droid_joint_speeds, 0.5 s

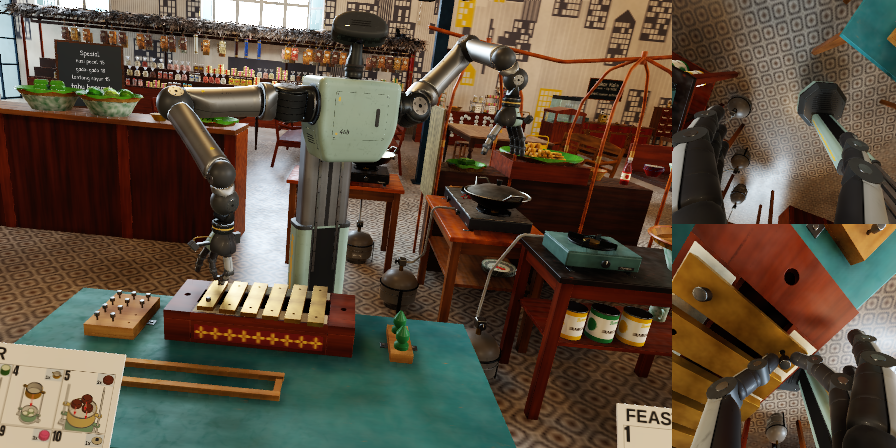R joints 79 89 -113 113 -63 -13 -89, 296 -493 926, -8 -4 -100, -93 -35 9, 12, tips 0 -15 144, 23 78 145, 0 15 146, -23 78 145. L joints 21 134 -11 127 -74 41 -150, 314 463 1305, 0 0 -100, 0 -100 0, 126, tips 0 76 145, 23 -74 147, 0 -74 147, -23 -74 147. Torso joints 890. Base. Camera 1542 -759 1517, -85 43 -31, 42 90 9

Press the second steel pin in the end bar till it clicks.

[0.04, 0.05, 0.06, 0.06, -0.10, 0.02, 0.02, 0.86, 0.000, -0.005, 0.000, 0.000, 0.032, -0.018, 0.000, 0.000, 0.000, 0.000, 0.027, -0.014, 0.00, 0.00, 0.00, 0.00, 0.00, 0.00, 0.00, 0.00, 0.000, 0.000, 0.000, 0.000, 0.000, 0.000, 0.000, 0.000, 0.000, 0.000, 0.000, 0.000, 0.000, 0.000, 0.000, 0.000]
